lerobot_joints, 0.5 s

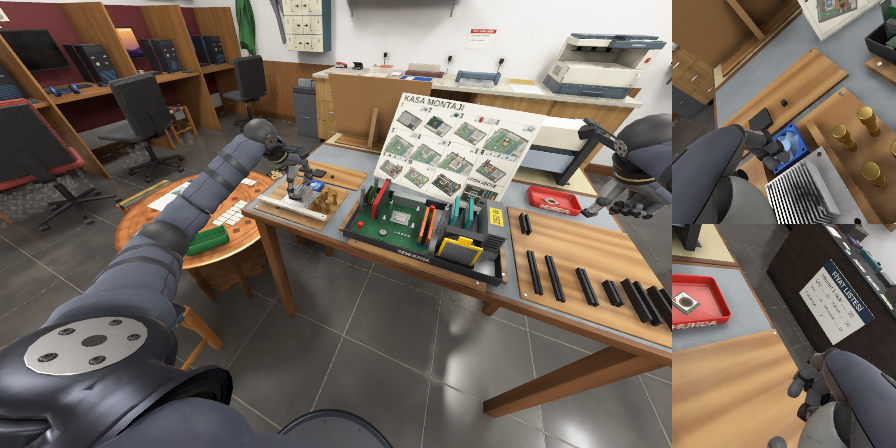R joints 98 24 -95 42 -119 84 -106, 747 -343 921, 0 1 -100, 56 -83 0, 25, tips 17 19 106, 16 75 108, 6 44 74, -10 40 66, -21 39 60. L joints 51 53 -27 88 54 -81 14, 621 407 864, 0 0 -100, -100 1 0, 75, tips 15 -2 124, 24 -91 125, 7 -92 125, -10 -40 66, -21 -39 59. Torso joints 544. Base. Camera 125 36 1262, 66 32 -68, 44 -90 0
{"right_j1.pos": 98.4, "right_j2.pos": 24.2, "right_j3.pos": -94.7, "right_j4.pos": 42.2, "right_j5.pos": -119.1, "right_j6.pos": 84.2, "right_j7.pos": -105.9, "right_grip.pos": 26, "right_thumb_x.pos": 16.7, "right_thumb_y.pos": 19.1, "right_thumb_z.pos": 106.4, "right_index_x.pos": 16.3, "right_index_y.pos": 74.6, "right_index_z.pos": 107.8, "right_middle_x.pos": 6.2, "right_middle_y.pos": 43.6, "right_middle_z.pos": 74.3, "right_ring_x.pos": -10.1, "right_ring_y.pos": 40.3, "right_ring_z.pos": 65.9, "right_little_x.pos": -21.4, "right_little_y.pos": 38.8, "right_little_z.pos": 59.6, "left_j1.pos": 51.0, "left_j2.pos": 52.7, "left_j3.pos": -27.1, "left_j4.pos": 87.9, "left_j5.pos": 54.0, "left_j6.pos": -81.1, "left_j7.pos": 14.0, "left_grip.pos": 78, "left_thumb_x.pos": 15.0, "left_thumb_y.pos": -1.8, "left_thumb_z.pos": 124.5, "left_index_x.pos": 23.9, "left_index_y.pos": -91.0, "left_index_z.pos": 125.4, "left_middle_x.pos": 6.7, "left_middle_y.pos": -91.6, "left_middle_z.pos": 125.3, "left_ring_x.pos": -9.9, "left_ring_y.pos": -40.0, "left_ring_z.pos": 65.8, "left_little_x.pos": -21.4, "left_little_y.pos": -38.9, "left_little_z.pos": 59.4, "t1.pos": 544.5, "forward.pos": 0.0, "left.pos": 0.0, "turn_left.pos": 0.0}

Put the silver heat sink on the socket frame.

{"right_j1.pos": 98.4, "right_j2.pos": 24.2, "right_j3.pos": -94.7, "right_j4.pos": 42.2, "right_j5.pos": -119.1, "right_j6.pos": 84.2, "right_j7.pos": -105.9, "right_grip.pos": 26, "right_thumb_x.pos": 16.8, "right_thumb_y.pos": 19.0, "right_thumb_z.pos": 106.4, "right_index_x.pos": 16.2, "right_index_y.pos": 75.1, "right_index_z.pos": 107.8, "right_middle_x.pos": 6.2, "right_middle_y.pos": 43.6, "right_middle_z.pos": 73.9, "right_ring_x.pos": -10.2, "right_ring_y.pos": 40.6, "right_ring_z.pos": 65.3, "right_little_x.pos": -21.1, "right_little_y.pos": 38.8, "right_little_z.pos": 59.7, "left_j1.pos": 49.1, "left_j2.pos": 52.6, "left_j3.pos": -27.2, "left_j4.pos": 87.7, "left_j5.pos": 53.7, "left_j6.pos": -79.2, "left_j7.pos": 13.8, "left_grip.pos": 77, "left_thumb_x.pos": 15.0, "left_thumb_y.pos": -3.8, "left_thumb_z.pos": 124.5, "left_index_x.pos": 23.9, "left_index_y.pos": -89.1, "left_index_z.pos": 125.4, "left_middle_x.pos": 6.7, "left_middle_y.pos": -89.7, "left_middle_z.pos": 125.3, "left_ring_x.pos": -10.0, "left_ring_y.pos": -40.1, "left_ring_z.pos": 65.4, "left_little_x.pos": -20.7, "left_little_y.pos": -39.0, "left_little_z.pos": 58.9, "t1.pos": 544.5, "forward.pos": -0.1, "left.pos": 0.0, "turn_left.pos": 0.0}
